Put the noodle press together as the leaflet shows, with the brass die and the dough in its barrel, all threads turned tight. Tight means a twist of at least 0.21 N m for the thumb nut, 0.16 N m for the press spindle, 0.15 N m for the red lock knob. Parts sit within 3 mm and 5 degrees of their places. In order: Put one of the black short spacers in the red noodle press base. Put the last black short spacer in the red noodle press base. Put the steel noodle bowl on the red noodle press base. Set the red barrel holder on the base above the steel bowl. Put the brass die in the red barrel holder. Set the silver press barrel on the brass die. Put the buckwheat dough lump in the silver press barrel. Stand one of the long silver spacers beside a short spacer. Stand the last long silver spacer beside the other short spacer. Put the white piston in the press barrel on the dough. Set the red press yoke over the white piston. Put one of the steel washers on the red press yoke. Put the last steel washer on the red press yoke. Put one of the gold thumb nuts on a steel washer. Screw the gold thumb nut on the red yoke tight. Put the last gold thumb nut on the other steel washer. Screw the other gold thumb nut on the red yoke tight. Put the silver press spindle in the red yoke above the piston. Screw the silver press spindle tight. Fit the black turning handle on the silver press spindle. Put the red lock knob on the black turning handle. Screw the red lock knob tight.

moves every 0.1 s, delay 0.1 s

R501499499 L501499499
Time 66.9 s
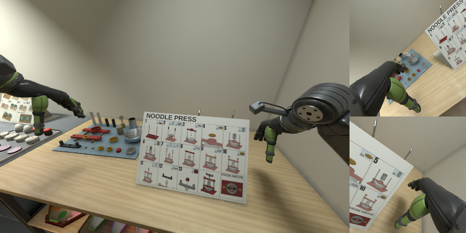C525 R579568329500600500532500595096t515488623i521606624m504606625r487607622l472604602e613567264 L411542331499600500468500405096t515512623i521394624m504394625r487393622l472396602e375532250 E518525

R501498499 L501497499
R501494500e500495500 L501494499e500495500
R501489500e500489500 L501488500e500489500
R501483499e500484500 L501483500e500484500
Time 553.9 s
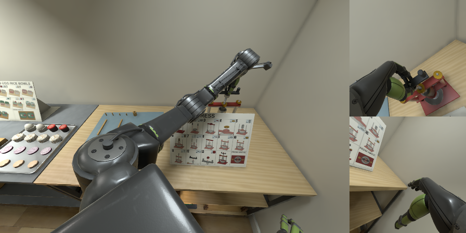C543 R588644253545582535564443551096t515488623i521606624m504606625r487607622l472604602e590606161 L576585395500600499495499400017t515470624i524438625m507438624r490457556l478458551e515570336 E551543

L499504499
L499502499500500499500
hold
hold
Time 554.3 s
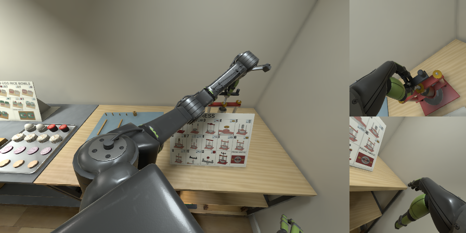C543 R588644253545582535564443551096t515488623i521606624m504606625r487607622l472604602e590606161 L577586395501600499495499400017t515470624i524438625m506438625r490457556l478458551e515571336 E551543

Lt500489497i499506498m499505499
Lt500497500i500501500m500501500
Lt500502500i500498500m500499500
Lt500503500i500496500m500497500
Lt500506500i500493500m500493500r500500501l500500501
L499499499t500505500i500494500m500492500r500502504l500502504
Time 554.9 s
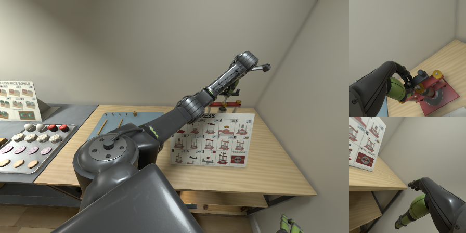C543 R588644253545582535564443551096t515488623i521606624m504606625r487607622l472604602e590606161 L577586395501600499495499400028t515475625i524432625m507433625r490457557l478458551e515571336 E551543

Lm500495500r500501503l501503504
Lr500502506l500501504
L498495499t500500499r500500504l500500502
L499484499r500500504l500500502
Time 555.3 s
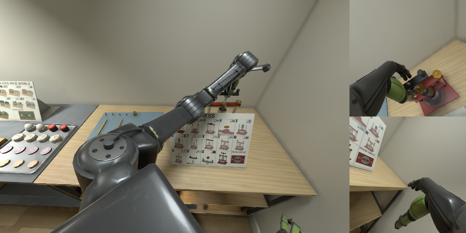C543 R588644253545582535564443551096t515488623i521606624m504606625r487607622l472604602e590606161 L576585395501600499495499400032t515477624i524430625m507429625r490459563l478460556e515571336 E551543

L497472501t500503500i500497500m500497500r500500502
L491465505r500500502l501500502
L481467512
L469482521r500500502l500500502
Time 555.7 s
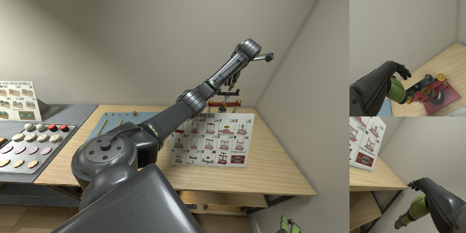C543 R587644253545582535564443551096t515488623i521606624m504606625r487607622l472604602e590606161 L573573398501600499495499400038t515480624i524427625m507427625r490459565l479460558e515563338 E551543

L459496528500501500500r500501501
L456503530e470506516
L456504529501501500500l501500501e470505516
L456505527
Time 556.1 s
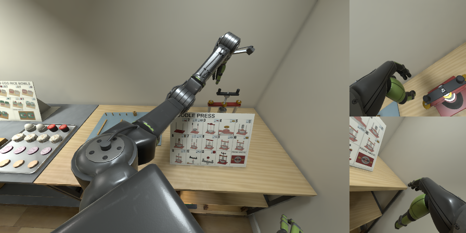C543 R588644253545582535564443551096t515488623i521606624m504606625r487607622l472604602e590606160 L555573410501600499494499400038t515480624i524427625m507426625r490460566l478461559e503565344 E551543

L455506524500501500500
L454509519500502500500
L452511514
L451515508500501500500
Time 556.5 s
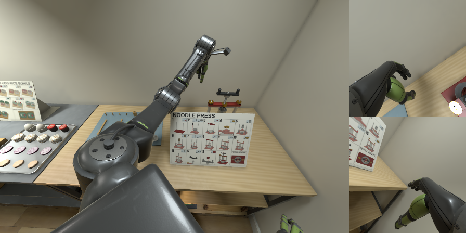C543 R588644253545582535564443551096t515488623i521606624m504606625r487607622l472604602e590606160 L535578420501600499492499400038t515480624i524427625m507426625r490460566l479461560e489571348 E551543

L452518503500502500500
L453520497
L454522491500502500500
L455523487
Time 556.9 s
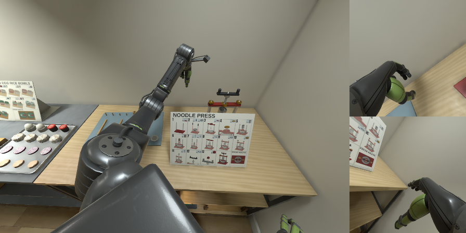C543 R588644253545582535564443551096t515488623i521606624m504606625r487607622l472604602e590606160 L512588419501600500488500401038t515480624i524427625m507426625r490460566l479461560e470582348 E551543

L456524485500502500500
L457524483
L458525482499502501500
L459526480499502501500
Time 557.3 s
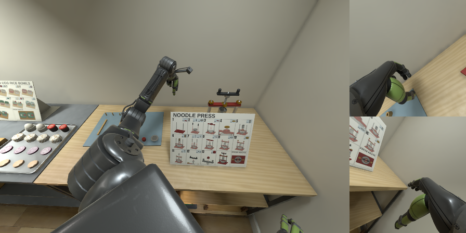C543 R588644253545582535564443551096t515488623i521606624m504606625r487607622l472604602e591606160 L496598413501600500486500401038t515480624i524427625m507426625r490460566l479461560e450591341 E551543

L460526478499502500500
L462526475500502500500
L464528473500502501500
L466528471499502501500
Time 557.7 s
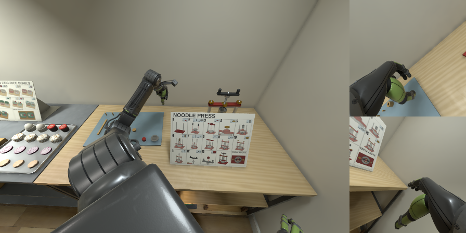C543 R588644253545582535564443551096t515488623i521606624m504606625r487607622l472604602e591605161 L478612402501600500482500402038t515480624i524427625m507426625r490460566l479461560e435601327 E551543

L468528468499502501500
L471528466500502501500
L473529465500502501500
L474529464500502501500
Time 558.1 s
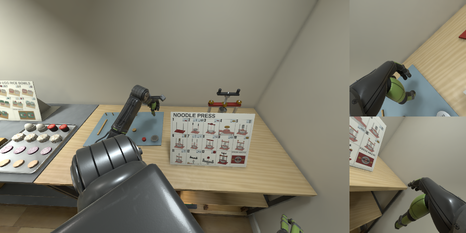C543 R588644253545582535564443551096t515488623i521606624m504606625r487607622l472604602e591605161 L467623390500600501479501402038t515480624i524427625m507426625r490460566l479461560e428612308 E551543

L475529463499502501500
L477528463499502500500
L478528464500502500500
L478526466500502501500
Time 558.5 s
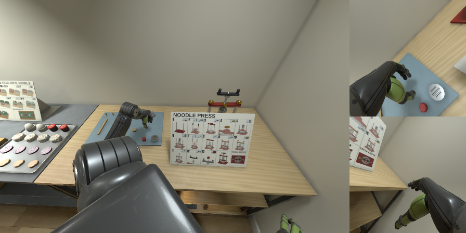C543 R588644254546582535564443551096t515488623i521606624m504606625r487607622l472604602e591606161 L456636374500600500476500403038t515480624i524427625m507426625r490460566l479461560e424617286 E551543

L481524470500502501500
L488521481
L495517491
L499509497
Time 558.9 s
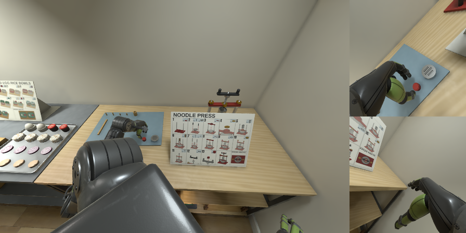C542 R588644254546582535564443551096t515488623i521606624m504606625r487607622l472604602e591606161 L450645366499600501474500403038t515480624i524427625m507426625r490460566l479461560e423618273 E551543

hold
hold
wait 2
L501499500
L503499501
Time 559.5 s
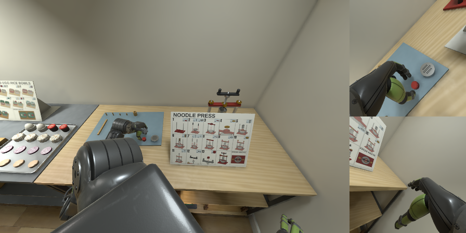C543 R588644254546582535564443551096t515488623i521606624m504606625r487607622l472604602e591606161 L450646366499600500474500403038t515480624i524427625m507426625r490460566l479461560e423618272 E551543

hold
hold
L500501499
L500508499
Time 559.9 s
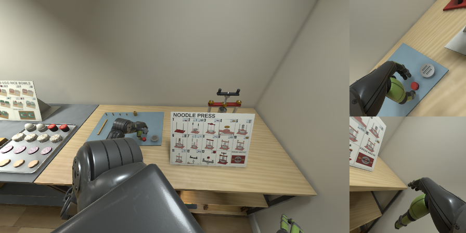C543 R588644254546582535564443551096t515488623i521606624m504606625r487607622l472604602e591606161 L451646366499600500474500403038t515480624i524427625m507426625r490460566l479461560e423618272 E551543

L500516499
L501517499
L501514499500501500500
L501507500
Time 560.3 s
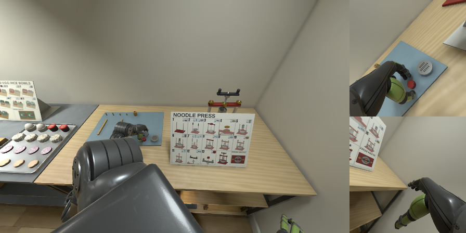C543 R588644254546582535564443551096t515488623i521606624m504606625r487607622l472604602e591606161 L451653366499600500473500404038t515480624i524427625m507426625r490460566l479461560e425619271 E551543

hold
hold
Lt500494500i500506500m500505500
Lt500488500i500512500m500511500
Lt500488500i500511500m500511500
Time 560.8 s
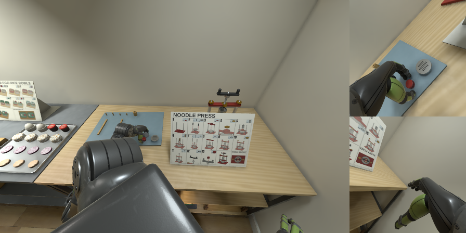C543 R588644254546582535564443551096t515488623i521606624m504606625r487607622l472604602e591606161 L451654366499600500473500404032t515477624i524431625m507429625r490460566l479461560e425619270 E551543

Lt500497500i500501500m500501500
Lt501493498i499502499m500502499r500500498l500500498
Lt501488496i499505498m499504498r500500497
Lt501487496i499507498m499506498r500500497l500500497
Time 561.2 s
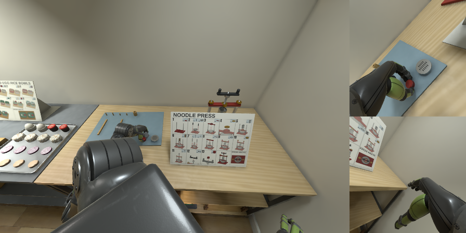C543 R588644254546582535564443551096t515488623i521606624m504606625r487607622l472604602e591606161 L451654366499600500473500404019t515469624i524436625m507435625r490460565l479460559e425619270 E551543

Li499508498m500507498r500500497
Lr500500497l501499498
Lr500500497l501499498
Lr500500497l500499498
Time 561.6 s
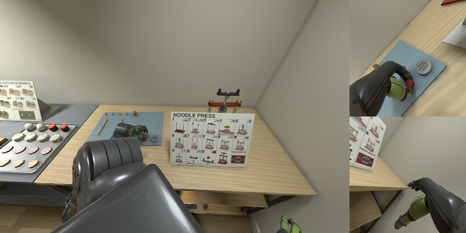C543 R588644254546582535564443551096t515488623i521606624m504606625r487607622l472604602e591606161 L451654366499600500473500404017t515468624i524437625m507436625r490460561l479460556e425619270 E551543

L500497500
L501487501r500499497l500500498
L503476504
L510469515499499500500l500499498
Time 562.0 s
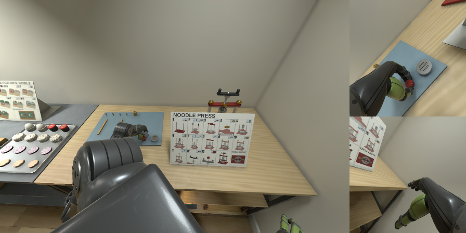C543 R588644254546582535564443551096t515488623i521606624m504606625r487607622l472604602e591606161 L451649367499600500473500404017t515469624i524437625m507436625r490459557l479459553e424618273 E551543

L517466526
L521467533500499500500r499499499l500499499
L523469535
L523468535500499500500
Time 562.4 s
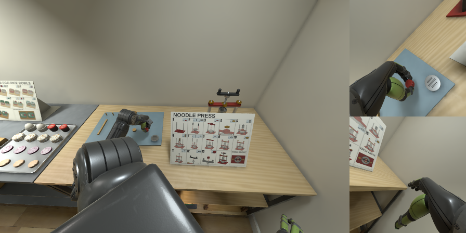C543 R588644254546582535564443551096t515488623i521606624m504606625r487607622l472604602e591606161 L458636377499600500475500403017t515469624i524437625m507436625r490459556l478458552e425616292 E551543

L523468535500498500500r500498499
L523468534
L524468534500499500500
L526468532500498500500
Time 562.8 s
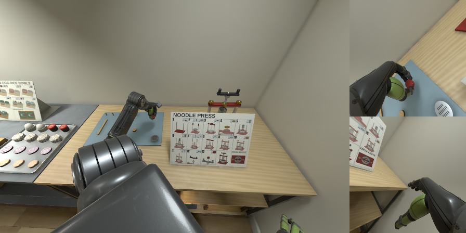C543 R588644253546582535564443551096t515488623i521606624m504606625r487607622l472604602e591606161 L469621395499600499477499403017t515469624i524437625m507436625r490457556l478458551e430609314 E551543

L529468530501498499500
L532468527501498499500
L534468524501497500500
L536468522501496500500
